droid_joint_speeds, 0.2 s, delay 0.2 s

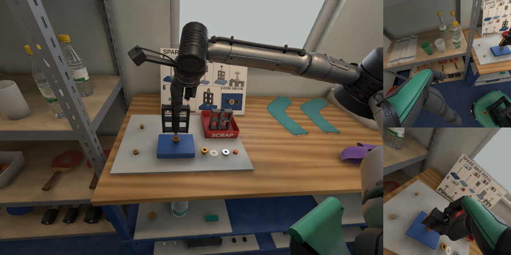R joints 118 59 -98 119 66 -85 83, 516 -210 1026, 2 4 -100, 93 -38 0, 15, tips 15 30 124, 24 62 126, 6 57 125, -10 43 56, -22 42 51. L joints 93 71 -34 96 103 -115 32, 401 346 1208, -31 -28 -91, -95 13 29, 96, tips 15 12 123, 21 -106 124, 4 -106 125, -13 -107 122, -28 -104 102. Torso joints 225. Base. Head -28 32. Camera 144 -42 1287, 67 -40 -63, -47 -88 7

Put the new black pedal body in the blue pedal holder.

[-0.01, -0.02, 0.00, 0.00, -0.01, -0.04, 0.06, 1.00, 0.000, 0.000, 0.000, 0.000, 0.000, 0.000, 0.000, 0.000, 0.000, 0.000, 0.000, 0.000, 0.000, 0.000, 0.000, 0.00, 0.00, 0.00, 0.00, 0.00, 0.00, 0.00, 0.00, 0.000, 0.000, 0.000, 0.000, 0.000, 0.000, 0.000, 0.000, 0.000, 0.000, 0.000, 0.000, 0.000, 0.000, 0.000, 0.000, 0.000, 0.000, 0.00, 0.00, 0.00]
